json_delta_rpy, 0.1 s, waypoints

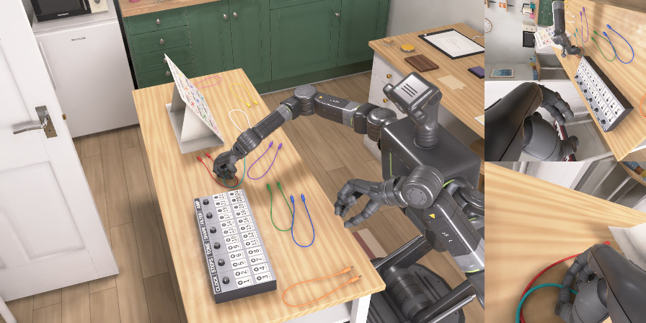R 591 -446 -4, 5 5 -100, 73 -68 0, 0, tips 18 37 107, 19 52 108, 6 43 74, -10 40 66, -22 39 60. L 452 232 376, 64 -5 -77, 8 100 0, 24, tips 15 -27 124, 24 -66 125, 6 -66 126, -10 -40 66, -22 -39 60. Base. Camera 887 928 1213, -20 -75 -63, -95 31 -6

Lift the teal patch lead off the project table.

{"right": {"position": {"x": -0.2, "y": 0.0, "z": -2.6}, "rotation": {"roll": 0.5, "pitch": -0.3, "yaw": 0.0}, "thumb": {"thumb_x": 3.2, "thumb_y": 21.9, "thumb_z": -15.0}, "index": {"index_x": 4.9, "index_y": -19.2, "index_z": -15.4}, "middle": {"middle_x": 0.0, "middle_y": 0.0, "middle_z": -2.0}, "ring": {"ring_x": 0.0, "ring_y": 0.0, "ring_z": -3.0}, "little": {"little_x": 1.0, "little_y": 1.0, "little_z": -3.0}}, "left": {"position": {"x": 0.0, "y": -1.4, "z": 0.3}, "rotation": {"roll": 0.0, "pitch": 0.0, "yaw": 0.6}, "grip": 0.26, "thumb": {"thumb_x": -0.4, "thumb_y": 0.5, "thumb_z": 0.6}, "index": {"index_x": -0.3, "index_y": -0.3, "index_z": 0.4}, "middle": {"middle_x": 0.0, "middle_y": -0.2, "middle_z": 0.1}, "ring": {"ring_x": -0.3, "ring_y": 0.0, "ring_z": 0.4}, "little": {"little_x": 0.2, "little_y": 0.0, "little_z": 0.1}}, "base": {"forward": 0.1, "left": -0.3, "turn_left": 0.0}}
